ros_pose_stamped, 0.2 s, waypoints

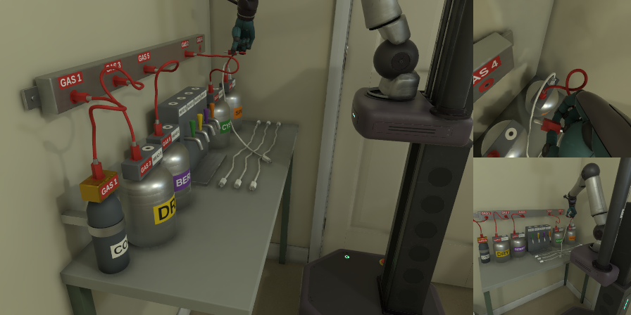R 572 -169 318, 18 33 -93, 14 -94 -31, 1, tips 18 37 105, 18 61 106, 6 45 63, -10 43 56, -22 42 51. Base. Camera 250 1084 508, 22 -88 -41, -97 -24 0
pose: {position: {x: 0.5723, y: -0.1687, z: 0.3175}, orientation: {x: -0.980, y: -0.055, z: -0.103, w: 0.162}}
gripper: {position: 0.0013}
thumb: {thumb_x: 0.0178, thumb_y: 0.0368, thumb_z: 0.1052}
index: {index_x: 0.0181, index_y: 0.0613, index_z: 0.1061}
middle: {middle_x: 0.0064, middle_y: 0.0449, middle_z: 0.0628}
ring: {ring_x: -0.0098, ring_y: 0.0430, ring_z: 0.0561}
little: {little_x: -0.0216, little_y: 0.0419, little_z: 0.0513}
base: {forward: 0.0000, left: 0.0000, turn_left: 0.000}

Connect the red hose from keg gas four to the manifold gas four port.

pose: {position: {x: 0.5755, y: -0.1633, z: 0.3223}, orientation: {x: -0.959, y: 0.003, z: -0.116, w: 0.257}}
gripper: {position: 0.0000}
thumb: {thumb_x: 0.0210, thumb_y: 0.0560, thumb_z: 0.0926}
index: {index_x: 0.0223, index_y: 0.0430, index_z: 0.0953}
middle: {middle_x: 0.0064, middle_y: 0.0449, middle_z: 0.0627}
ring: {ring_x: -0.0099, ring_y: 0.0432, ring_z: 0.0559}
little: {little_x: -0.0219, little_y: 0.0418, little_z: 0.0517}
base: {forward: -0.0001, left: 0.0006, turn_left: 0.000}
